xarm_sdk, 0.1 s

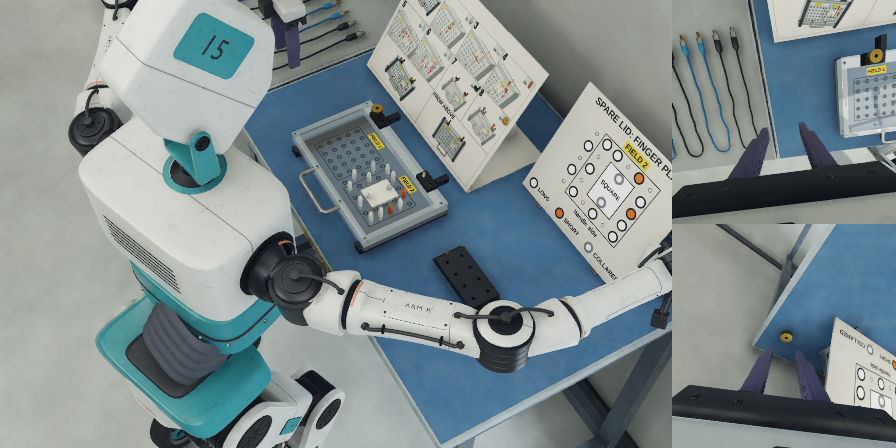R 582 -654 66, 54 3 -84, -6 100 0, 40. L 514 241 128, 0 0 -100, -36 -93 0, 56. Base. Camera -398 -762 1402, 41 40 -82, 66 -75 -4
right.set_servo_cartesian([581.6, -653.8, 66.2, 179.9, 33.1, -176.7])
right.set_gripper_position(267)
left.set_servo_cartesian([514.0, 241.3, 128.4, 179.9, 0.0, -21.2])
left.set_gripper_position(369)
base.move(0.0, 0.0, 0.0)

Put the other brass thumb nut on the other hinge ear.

right.set_servo_cartesian([581.1, -652.8, 57.2, 179.9, 33.1, -176.7])
